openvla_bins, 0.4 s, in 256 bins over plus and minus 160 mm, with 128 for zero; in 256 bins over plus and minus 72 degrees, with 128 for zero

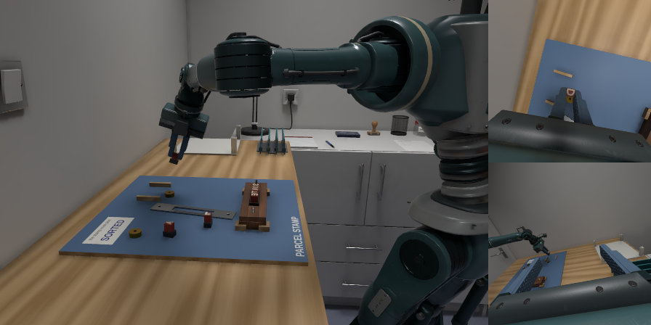R 294 -285 1118, -100 6 1, -1 -25 97, 110. L -175 -25 943, -31 81 49, 95 30 9, 15. Base. Camera 363, 1 -96 -29

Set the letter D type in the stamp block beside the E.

128 128 128 128 128 128 255 183 138 83 128 129 128 25 128 128 128
